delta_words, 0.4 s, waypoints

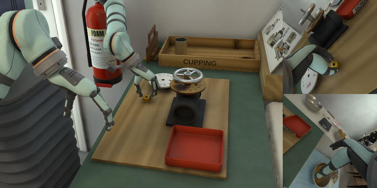R -125 363 526, 0 100 0, 93 0 -38, 81, tips 13 -10 103, 18 89 104, 3 90 105. L -8 563 945, -1 100 0, -97 -1 24, 25, tips 12 -19 104, 19 -55 106, 3 -57 106. Base. Camera 599, -2 51 86, 100 5 0

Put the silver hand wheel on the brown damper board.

R right 0 L right 3 up 79 near 2 open 30t500517500i499481500m501482500
